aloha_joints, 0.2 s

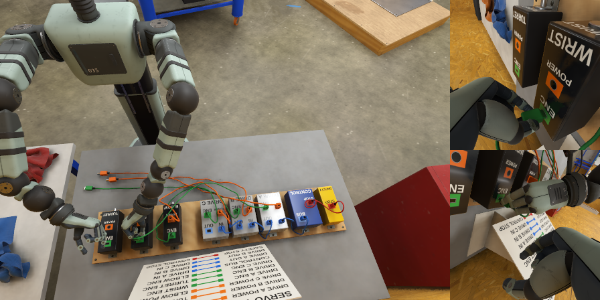R joints 108 -8 -7 62 -44 9 -104, 696 -23 1019, 86 12 -49, -23 96 -16, 20, tips 12 16 104, 12 62 105, 5 36 62, -8 34 55. L joints 97 16 35 72 -6 3 -117, 659 75 915, 64 12 -76, -13 99 5, 3, tips 9 -31 103, 12 -54 106, 6 -38 53, -9 -37 47. Torso joints 814. Base. Camera 828 319 1778, -48 9 -87, 12 99 4
[1.694, 0.271, 0.609, 1.260, -0.108, 0.057, -2.036, 0.03, 0.009, -0.031, 0.103, 0.012, -0.054, 0.106, 0.006, -0.038, 0.053, -0.009, -0.037, 0.047, 1.883, -0.139, -0.121, 1.089, -0.769, 0.159, -1.821, 0.25, 0.012, 0.016, 0.104, 0.012, 0.062, 0.105, 0.005, 0.036, 0.062, -0.008, 0.034, 0.055, 0.814, 0.000, 0.000, 0.000]

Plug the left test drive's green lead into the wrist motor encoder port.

[1.663, 0.278, 0.593, 1.231, -0.118, 0.044, -2.045, 0.00, 0.020, -0.064, 0.084, 0.021, -0.016, 0.083, 0.006, -0.038, 0.052, -0.009, -0.036, 0.047, 1.877, -0.139, -0.119, 1.075, -0.765, 0.151, -1.814, 0.25, 0.012, 0.016, 0.104, 0.012, 0.062, 0.106, 0.005, 0.037, 0.062, -0.008, 0.034, 0.055, 0.814, 0.000, 0.000, 0.000]
